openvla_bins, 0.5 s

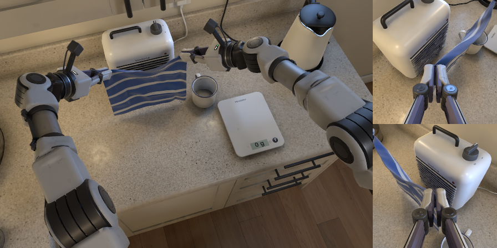R 0 -194 899, -80 -12 59, 43 -81 41, 2. L -222 -137 871, 50 -31 81, 79 54 -28, 2. Camera 992, 0 -45 -89

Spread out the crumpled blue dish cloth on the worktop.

137 165 139 126 123 106 7 137 165 139 116 126 149 7
